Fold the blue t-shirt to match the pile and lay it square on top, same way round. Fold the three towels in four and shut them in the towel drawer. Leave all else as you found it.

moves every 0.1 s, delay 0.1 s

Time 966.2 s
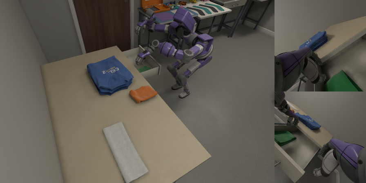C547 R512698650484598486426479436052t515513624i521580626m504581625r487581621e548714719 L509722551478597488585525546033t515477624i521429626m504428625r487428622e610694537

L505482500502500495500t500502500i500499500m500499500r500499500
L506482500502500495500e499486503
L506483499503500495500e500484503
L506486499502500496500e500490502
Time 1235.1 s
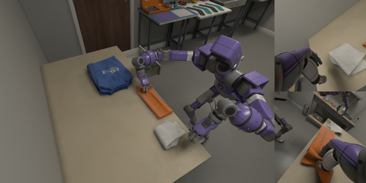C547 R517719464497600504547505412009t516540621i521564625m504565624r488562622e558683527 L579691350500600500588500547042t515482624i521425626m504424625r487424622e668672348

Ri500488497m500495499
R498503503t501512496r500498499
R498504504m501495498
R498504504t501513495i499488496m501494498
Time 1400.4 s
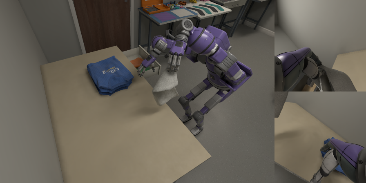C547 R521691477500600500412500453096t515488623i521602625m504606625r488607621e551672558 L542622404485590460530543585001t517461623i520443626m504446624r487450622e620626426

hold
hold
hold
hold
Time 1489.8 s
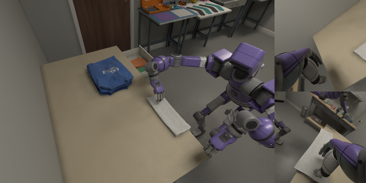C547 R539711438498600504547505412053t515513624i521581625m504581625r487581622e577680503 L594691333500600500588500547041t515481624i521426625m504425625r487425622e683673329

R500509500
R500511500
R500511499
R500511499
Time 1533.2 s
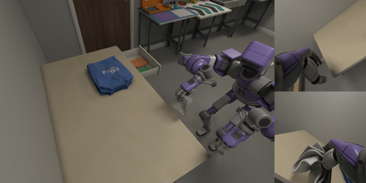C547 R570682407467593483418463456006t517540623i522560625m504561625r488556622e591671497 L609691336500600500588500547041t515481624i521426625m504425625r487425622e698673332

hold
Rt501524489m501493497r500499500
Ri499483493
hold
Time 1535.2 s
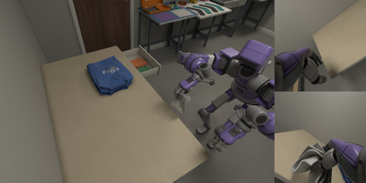C547 R568682411467593483418463456005t518539623i523559626m505561625r487555622e590671501 L608691340500600500588500547041t515481624i521426625m504425625r487425622e697673336

B498483500
B498481500
B497479500
B497476500
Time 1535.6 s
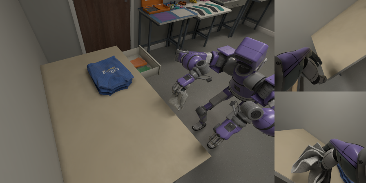C547 R565682417467593483418463456005t518539623i523559626m505561625r487555622e587671507 L605691347500600500588500547041t515481624i521426625m504425625r487425622e694673343

B497475500
B496474500
B496472500
B496470500
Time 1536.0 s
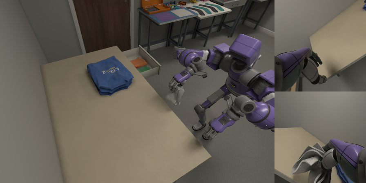C547 R562682426467593483418463456005t518539623i523559626m505561625r487555622e583671517 L602691355500600500588500547041t515481624i521426625m504425625r487425622e690673352

B496468501
R499500501 B496468501
B496467500
B496466500
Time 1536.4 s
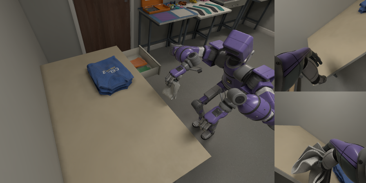C547 R557682439467593482418463456005t518539623i523559626m505561625r487555622e579671529 L597691368500600500588500547041t515481624i521426625m504425625r487425622e686673364

B495464500
B495463500
B495461500
B495461500
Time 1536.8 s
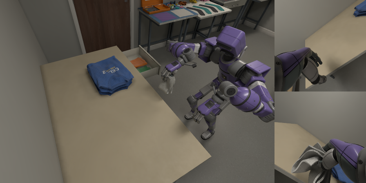C547 R552682452467593483418463456005t518539623i523559626m505561625r487555622e574671542 L592691382500600500588500547041t515481624i521426625m504425625r487425622e681673378

B495460500
B495459500
B495458500
B495458500
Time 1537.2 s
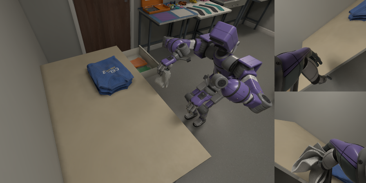C547 R546682468467593483418463456005t518539623i523559626m505561625r487555622e567671558 L586691397500600500588500547041t515481624i521426625m504425625r487425622e675673393

B495458500
B494457501
B494457501
B494457500
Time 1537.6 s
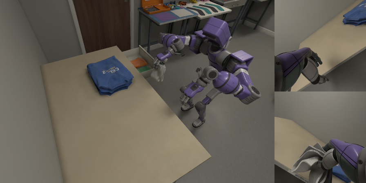C547 R539682484467593483418463456005t518539623i523559626m505561625r487555622e561671574 L579691414500600500588500547041t515481624i521426625m504425625r487425622e669673410

B495457500
B495457500
B495457500
B494457500
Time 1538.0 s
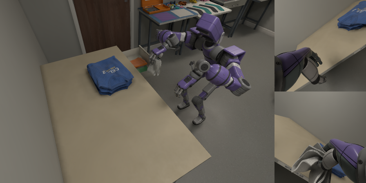C547 R534682498467593483419463456005t518539623i523559626m505561625r487555622e554671591 L574691428500600500588500548041t515481624i521426625m504425625r487425622e662673426

B494456500
B495458500
B495459500
B495459501
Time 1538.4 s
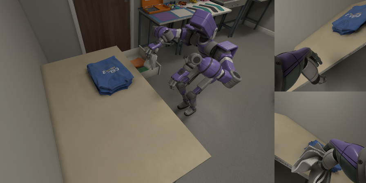C547 R527682518467593482418463456005t518539623i523559626m505561625r487555622e548671607 L566691447500600500588500547041t515481624i521426625m504425625r487425622e656673443

B495458501
B495460500
B495460500
B495461500
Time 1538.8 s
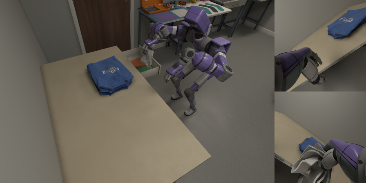C547 R520682533467593482419463456005t518539623i523559626m505561625r487555622e542671623 L560691463500600500588500548041t515481624i521426625m504425625r487425622e650673459

B495462500
B495464500
B495465500
B496466500
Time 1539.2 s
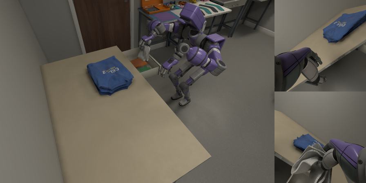C547 R515682548467593482419463456005t518539623i523559626m505561625r487555622e536671638 L555691477500600500588500548041t515481624i521426625m504425625r487425622e644673474

B496467500
B496469500
B496470500
B496471500
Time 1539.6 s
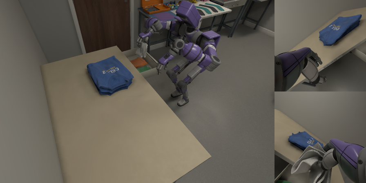C547 R510682561467593482419463456005t518539623i523559626m505561625r487555622e531671651 L550691490500600500588500548041t515481624i521426625m504425625r487425622e639673486

B497473500
B497474500
B497475500
B497477501
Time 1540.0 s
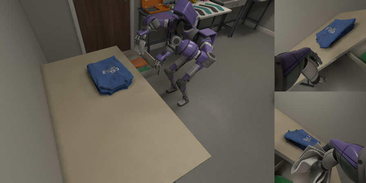C547 R505682571467593482419463456005t518539623i523559626m505561625r487555622e527671661 L546691501500600500588500548041t515481624i521426625m504425625r487425622e635673497

B497479500
B497481500
B498483500
B498485500
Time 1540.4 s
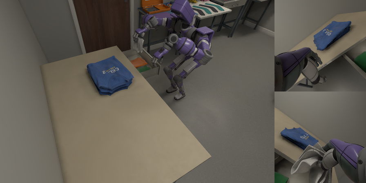C547 R502682579467593482419463456005t518539623i523559626m505561625r487555622e524671669 L542691509500600500588500548041t515481624i521426625m504425625r487425622e632673505

B498487500
B499489500
B499491500
B499492500
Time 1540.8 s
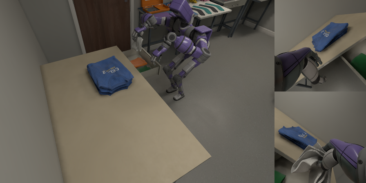C547 R500682585467593482419463456005t518539623i523559626m505561625r487555622e522671675 L540691514500600500588500548041t515481624i521426625m504425625r487425622e630673510

B499494500
hold
hold
hold
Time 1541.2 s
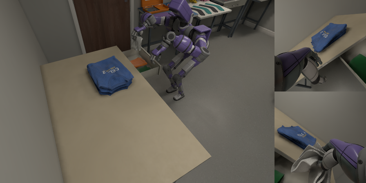C547 R499682587467593482419463456005t518539623i523559626m505561625r487555622e521671677 L539691517500600500588500548041t515481624i521426625m504425625r487425622e629673513

hold
hold
hold
hold
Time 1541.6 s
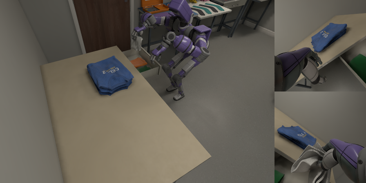C547 R499682587467593482419463456005t518539623i523559626m505561625r487555622e521671677 L540691516500600500588500548041t515481624i521426625m504425625r487425622e629673513

hold
hold
hold
hold
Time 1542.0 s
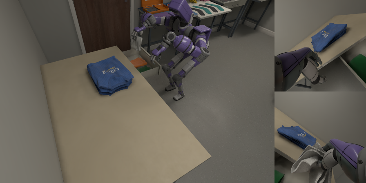C547 R499682587467593482419463456005t518539623i523559626m505561625r487555622e521671677 L540691516500600500588500548041t515481624i521426625m504425625r487425622e629673513

hold
hold
hold
R500500501501498499500
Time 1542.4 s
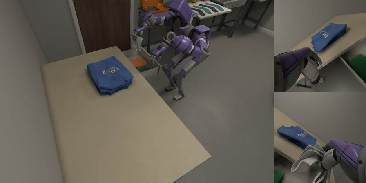C547 R499682587467593482419463456005t518539623i523559626m505561625r487555622e521671677 L540691516500600500588500548041t515481624i521426625m504425625r487425622e629673513

R500500502501496499500
R500501503502494499500
R500501504503492498500
R500502506504489497500
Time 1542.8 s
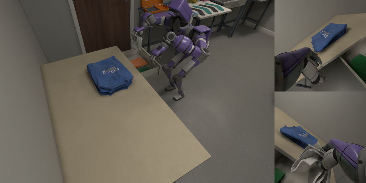C547 R500683587469593482421464451005t518539623i523559626m505561625r487555622e521672679 L540691516500600500588500548041t515481624i521426625m504425625r487425622e629673513

R501502507504487497500
R500504508504486497500
R500504507504487496500
R500505507505487496500m500493497
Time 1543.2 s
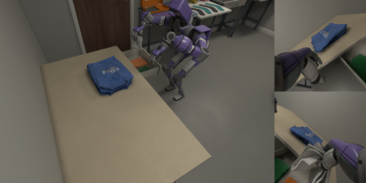C547 R500684590475595483429470436005t518540623i523559626m505561625r487555622e521673684 L540691516500600500588500548041t515481624i521426625m504425625r487425622e629673513

R500504506505486497500
R500505507505486497500
R500506507505486496500
R500507507504487496500
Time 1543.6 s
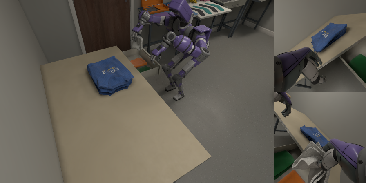C547 R500686593483597486441478422005t518540623i523559626m504560625r487555622e522674688 L540691516500600500588500548041t515481624i521426625m504425625r487425622e629673513

R500507507504486496500e501501506
R500507507505486497500e501499505
R499506506505486497500
R499507506505487497500
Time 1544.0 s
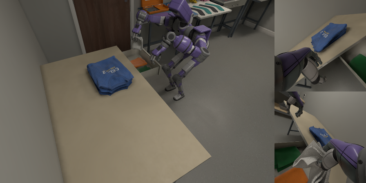C547 R501688595489599489454485412005t518540623i523559626m504560625r487555622e522674691 L540691516500600500588500548041t515481624i521426625m504425625r487425622e629673513

R499508507505487496500
R500508507505486496500
R500508506504486497500
R500509506505486497500
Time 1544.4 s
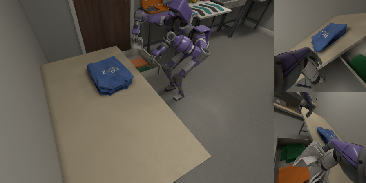C547 R501692599496600495474494404005t518540623i523559626m504560625r487555622e522675691 L540691516500600500588500548041t515481624i521426625m504425625r487425622e629673513

R499508507505487498500
R500509507505487499500
R500509506505487500500
R500510506505486500500
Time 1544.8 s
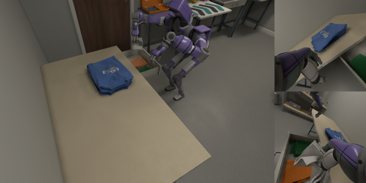C547 R501695602500600501492501400005t519540623i523559626m504560625r487555622e522677689 L540691516500600500588500548041t515481624i521426625m504425625r487425622e629673513

R500511507505486501500
R500513507505486501500
R500513507505486501500
R500514507505486501500
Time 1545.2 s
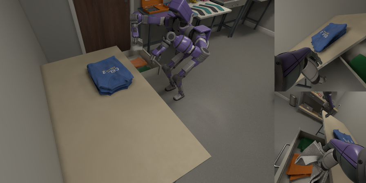C547 R501700605498600507512508401005t519540623i523559626m504560625r487555622e522678687 L540691516500600500588500548041t515481624i521426625m504425625r487425622e629673513

R500514507505486501500e499499495
R499515507505486501500
R499514506505487501500
R500514506505488501500
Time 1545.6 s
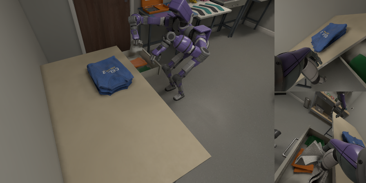C547 R500706608494599513531514406005t519540623i523559626m504560625r487555622e521679685 L540691516500600500588500548041t515481624i521426625m504425625r487425622e629673513

R500511505504490501500
R500508504503492500500
R500506502502494500500
hold
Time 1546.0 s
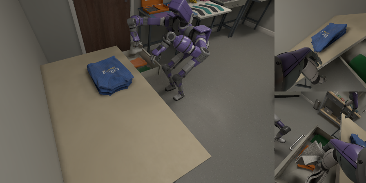C547 R500710610491598518544520413005t519540623i523559626m504560624r487555622e521680683 L540691516500600500588500548041t515481624i521426625m504425625r487425622e629673513

R499501501
hold
hold
hold
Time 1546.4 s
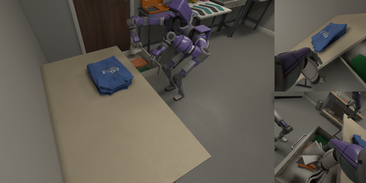C547 R500711610490598518547521414005t519540623i523559626m504560624r487555622e521681683 L540691516500600500588500548041t515481624i521426625m504425625r487425622e629673513

hold
hold
hold
hold
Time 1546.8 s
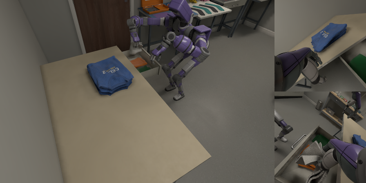C547 R500711610490598518547521414005t519540623i523559626m504560624r487555622e521681683 L540691516500600500588500548041t515481624i521426625m504425625r487425622e629673513

hold
hold
hold
hold
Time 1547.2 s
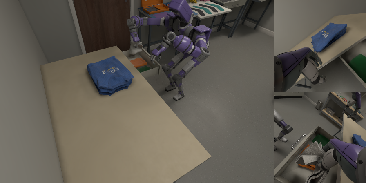C547 R500711610490598518546521414005t519540623i523559626m504560624r487555622e521681683 L540691516500600500588500548041t515481624i521426625m504425625r487425622e629673513

hold
hold
R500500500500498500500
R501500500500497500500
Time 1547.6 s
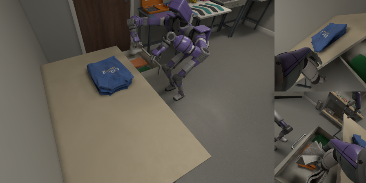C547 R500711610490598518546521414005t519540623i523559626m504560624r487555622e521681683 L540691516500600500588500548041t515481624i521426625m504425625r487425622e629673513

R501501500500496500500
R501502500500494500500
R501504500500492499500
R501505500499491499500
